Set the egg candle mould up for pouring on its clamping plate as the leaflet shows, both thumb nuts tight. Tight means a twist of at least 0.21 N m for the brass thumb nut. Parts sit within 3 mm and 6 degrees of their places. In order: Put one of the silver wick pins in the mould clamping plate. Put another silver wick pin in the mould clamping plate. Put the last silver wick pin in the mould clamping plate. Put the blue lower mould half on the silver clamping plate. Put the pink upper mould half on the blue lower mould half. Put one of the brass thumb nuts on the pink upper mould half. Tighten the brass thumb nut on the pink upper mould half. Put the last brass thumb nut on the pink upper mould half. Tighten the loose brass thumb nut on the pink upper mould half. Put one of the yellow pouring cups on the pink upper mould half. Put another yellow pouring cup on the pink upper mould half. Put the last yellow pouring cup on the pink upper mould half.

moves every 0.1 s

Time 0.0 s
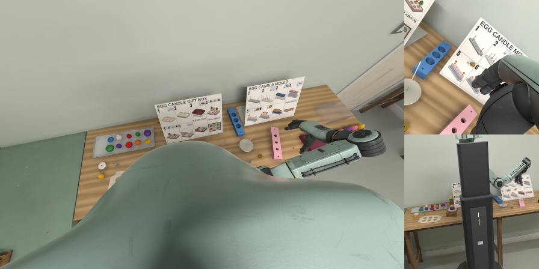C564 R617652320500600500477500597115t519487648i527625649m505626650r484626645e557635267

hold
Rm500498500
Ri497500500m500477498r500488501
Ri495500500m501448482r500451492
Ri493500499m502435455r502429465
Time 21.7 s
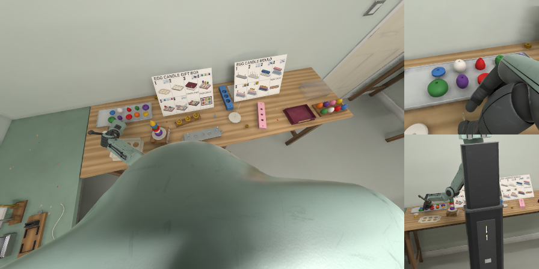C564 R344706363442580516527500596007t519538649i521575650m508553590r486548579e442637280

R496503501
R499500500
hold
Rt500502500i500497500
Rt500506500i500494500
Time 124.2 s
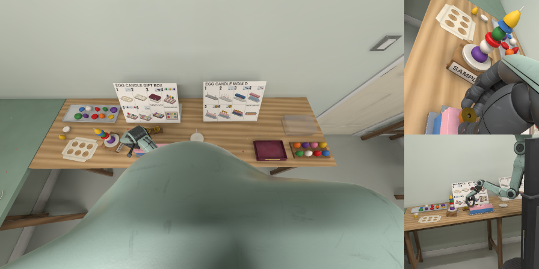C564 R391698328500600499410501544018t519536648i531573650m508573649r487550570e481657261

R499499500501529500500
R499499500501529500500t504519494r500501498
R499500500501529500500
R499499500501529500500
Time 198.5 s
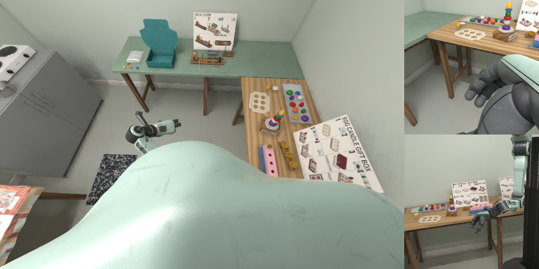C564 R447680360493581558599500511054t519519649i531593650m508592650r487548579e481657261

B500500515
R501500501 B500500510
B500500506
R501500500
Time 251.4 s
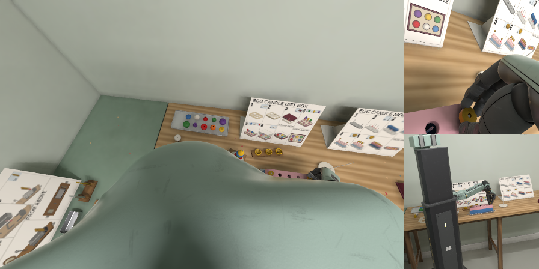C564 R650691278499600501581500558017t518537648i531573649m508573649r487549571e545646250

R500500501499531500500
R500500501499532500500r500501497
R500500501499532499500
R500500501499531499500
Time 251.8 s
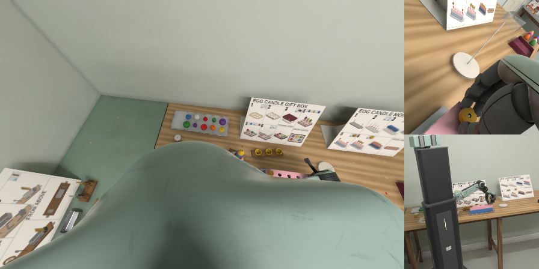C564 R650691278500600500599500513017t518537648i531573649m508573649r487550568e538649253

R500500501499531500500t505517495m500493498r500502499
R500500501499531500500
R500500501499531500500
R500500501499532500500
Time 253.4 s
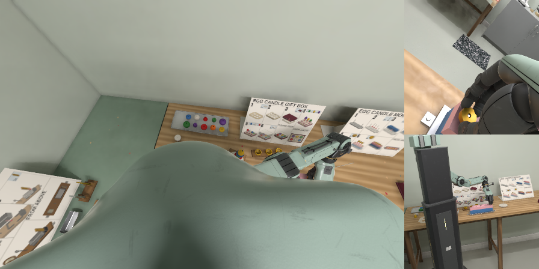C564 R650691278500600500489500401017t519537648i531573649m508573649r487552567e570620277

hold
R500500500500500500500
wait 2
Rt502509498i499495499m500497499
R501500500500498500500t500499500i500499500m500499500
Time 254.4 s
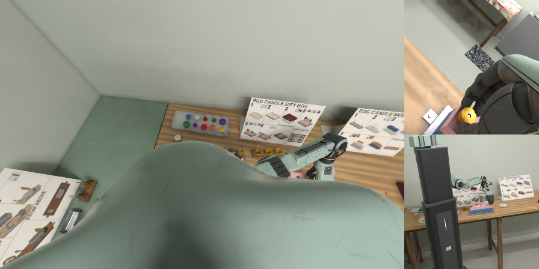C564 R650691278499600500511500401021t519535648i531575650m508574649r487552567e563628275

R500500500500471500500t500495500i500506500m500506500r500500501
R500500500500468499500t500493500i499509500m500510500r500498505
R500501500500465499500i499507500m500509500r500499506
R499501500500463500500t500498500m500504500r500499506
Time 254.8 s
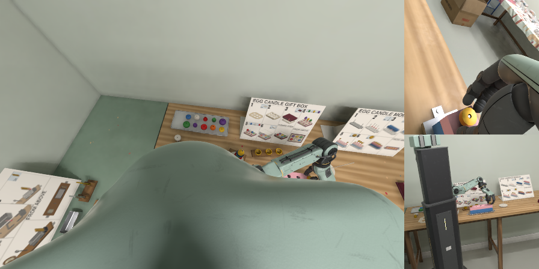C564 R650691278499600500557500418035t519528648i531583650m508583649r487551572e550640269

R499500500501463500500r500499506
R500500499501465499500t500501500r500498505
R500501499501466499500r500498505
R500501500501467500500
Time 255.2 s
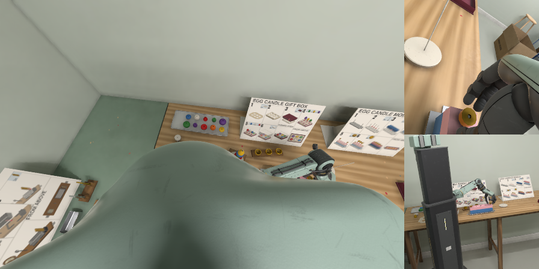C564 R650691278499600500591500460036t519529648i530583650m508584649r487549578e540648261

R500500500501468500500
R500500500501469499500
R499501500501469499500
R499501500501469500500
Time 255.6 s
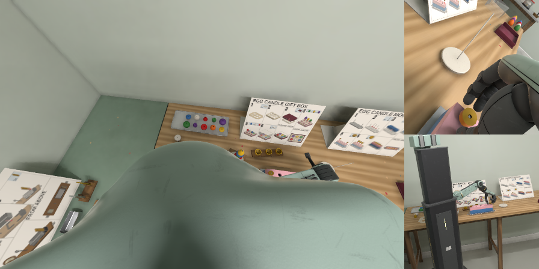C564 R650691278500600499600500508035t519529648i530583650m508584649r487548580e537650255

R500500499501469501500
R501500499501469501500
R500500500501469500500
R500500500501468500500
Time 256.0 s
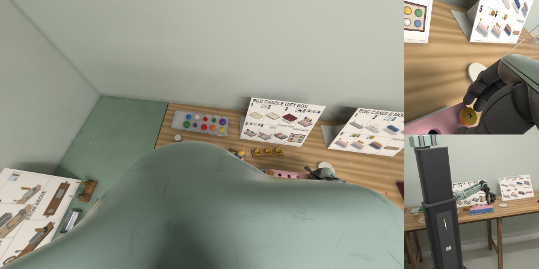C564 R650691278500600499585500553035t519529648i530583650m508584649r487548580e542648251

R500500500501467501500
R500500500501466501500
R500500499501464501500
R500499500501465501500t500502500i500499500m500499500
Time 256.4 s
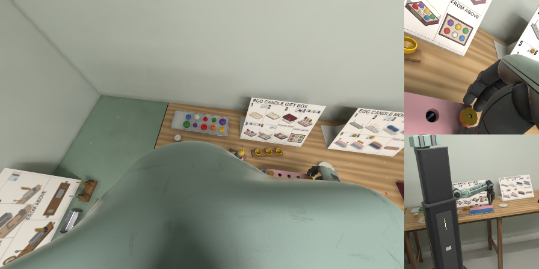C564 R650691278501600499547500588035t519529648i530583650m508584649r487548580e554640248

R500499500501467501500t500504500i500496500m500496500
R500499500501469502500
R500499500500471501500t500504500i500496500m500496500
R500499500500474501500t500503500i500496500m500496500
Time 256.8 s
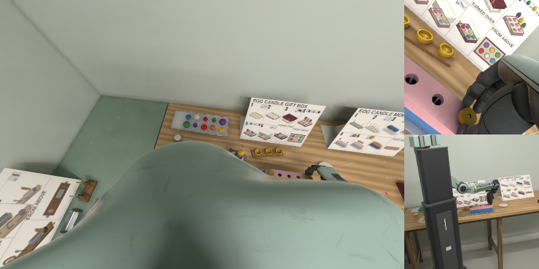C564 R650691278500600500500500600028t519533648i530579650m508580649r487548580e569627247

R499499500500479501500t500503500i500496500
R499498500500487500500t500503500i500496500m500496500
Rt500499500i500496500m500496500
R500500500500505500500i500496500
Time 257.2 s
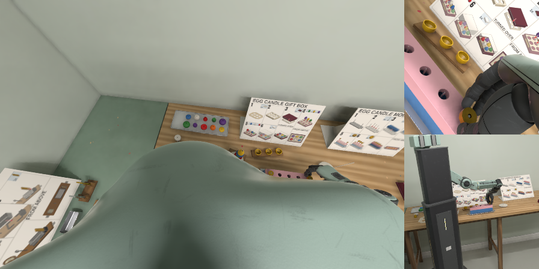C564 R650691278500600500479500598022t520534649i530575650m508576649r487548580e576619248

R500500500500514501500i500496500m500501500
R500500500500521500500t500506499i500499499m500499499
R500500499500526500500t501513497i499496498m500496498r500500497
R500500499500528500500t502520495i499493497m500492497r500500496
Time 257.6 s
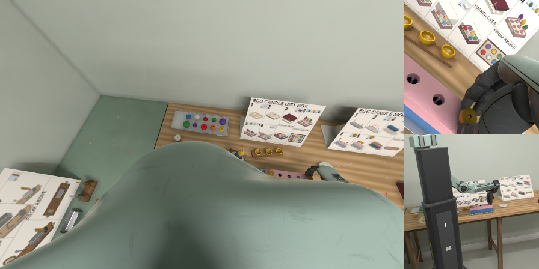C564 R650691278499600500508500600020t519535648i531573649m508575649r487548579e567630247

R500500500500529500500i498492497m500492497
R500500501500533499500i498491497r500500496
R500500501500535499500m500492497
R500500501500535500500r500500497
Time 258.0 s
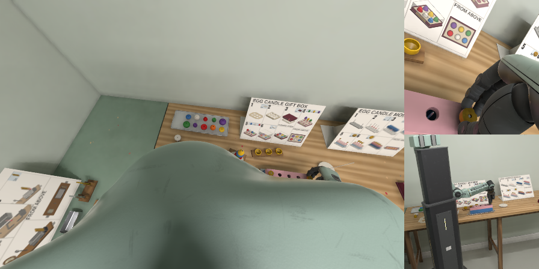C564 R650691278499600500555500584018t519537648i530573649m508574649r487549574e552642248

R500500500500534500500r500501497
R500500500499533500500
R500500501499532499500r500501497
R500500500499532499500
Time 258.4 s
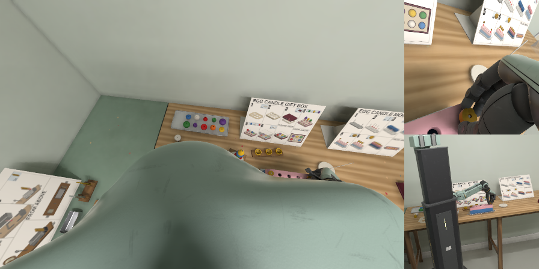C564 R650691278499600500589500546017t519537648i530573649m508574649r487550571e541648251

R500500500500531500500r500501497
R500500500500531500500
R500500500499531500500
R500500500499531500500t502517495r500501499
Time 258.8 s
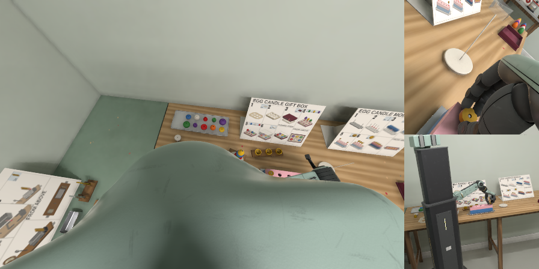C564 R650691278500600501600500499017t519537648i530573649m508574649r487551568e537650255

R500500500499531500500
R500500500499532500500
R500500500500533500500
R500500500500534500500
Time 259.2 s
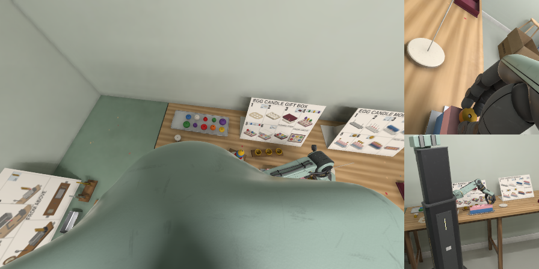C564 R650691278500600501588500452017t519537648i530573649m508573649r487551567e540647261

R500500500499535501500
R500500500499537501500
R500500500500537500500
R500500500500534500500
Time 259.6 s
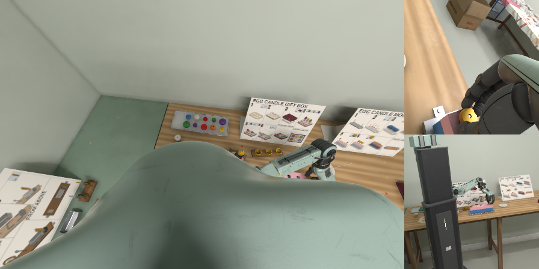C564 R650691278500600501549500413017t519537648i530573649m508573649r487551567e551639269

R500500500500531501500
R500500500500529501500
R500500500500527501500
R500500500500523501500
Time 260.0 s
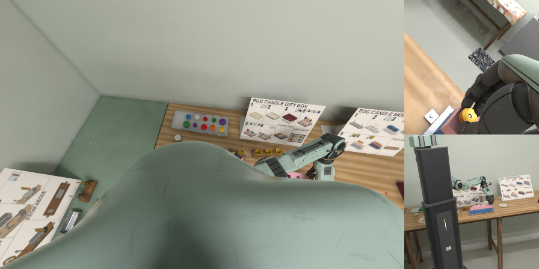C564 R650691278500600500505500400017t519537648i530573649m508573649r487551567e564626275

R499500500500517501500
R499500500500509500500i499492498
Rt502512497i499495499m499495499
hold
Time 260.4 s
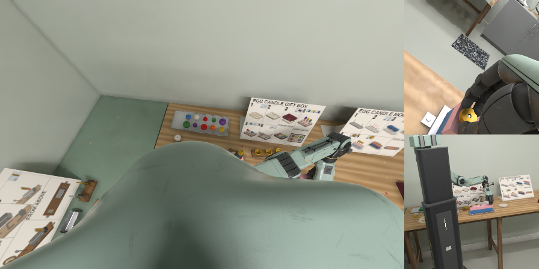C564 R650691278500600500489500401018t519537648i531573650m508573649r487551567e570620277

Rm500495498
Rt501508498i499496499m500497499
R500500500500499501500t500502500i500499500m500499500
R500500500500497500500t499500500i500501500m500501500
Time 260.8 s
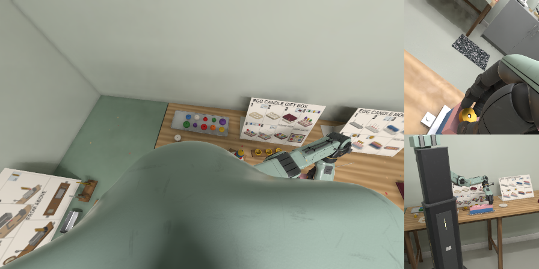C564 R650691278499600500490500401019t520536649i531574650m507574649r487551567e570619277

R500501500500491500500t500499500
R500501500500483500500i500501500m500502500
R500500500500476500500t500499500i500501500
R500500500500472499500t499496500i500504500m500505500
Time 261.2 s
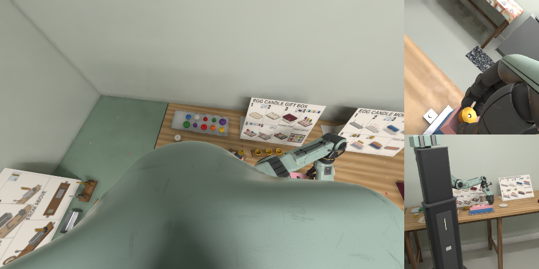C564 R650691278499600500513500401022t520534649i531575650m507576649r487551567e563628275

R500500500501471499500t499493500i500508500m501508500r500498504
R500500500500468500500i500507500m501508500r500497507
R500500500500464500500t500498500m501504500r500498509
R499500500501463499500r500499507
